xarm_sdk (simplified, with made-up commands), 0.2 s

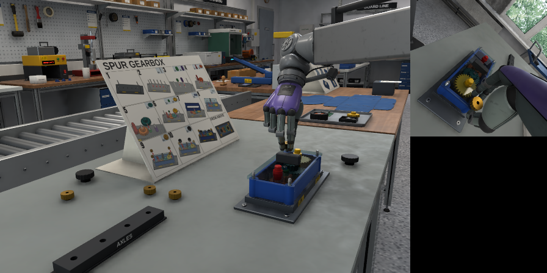R 681 -101 925, 0 -1 -100, -40 92 -1, 26, tips 15 26 122, 24 67 123, 7 68 123, -8 32 79, -18 32 71. Base. Camera 206 507 1137, 77 -59 -25, -62 -79 -2
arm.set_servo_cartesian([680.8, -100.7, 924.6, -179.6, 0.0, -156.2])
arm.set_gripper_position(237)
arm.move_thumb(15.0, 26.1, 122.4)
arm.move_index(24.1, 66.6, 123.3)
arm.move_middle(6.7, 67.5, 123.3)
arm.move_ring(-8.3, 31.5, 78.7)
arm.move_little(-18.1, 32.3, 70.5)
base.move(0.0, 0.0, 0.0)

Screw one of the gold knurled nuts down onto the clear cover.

arm.set_servo_cartesian([681.7, -99.1, 924.5, -180.3, -0.3, -141.2])
arm.set_gripper_position(140)
arm.move_thumb(15.0, 32.1, 121.4)
arm.move_index(24.1, 59.6, 122.3)
arm.move_middle(6.7, 61.5, 122.3)
arm.move_ring(-8.3, 31.4, 78.4)
arm.move_little(-18.0, 32.5, 71.0)
base.move(0.0, 0.1, 0.0)
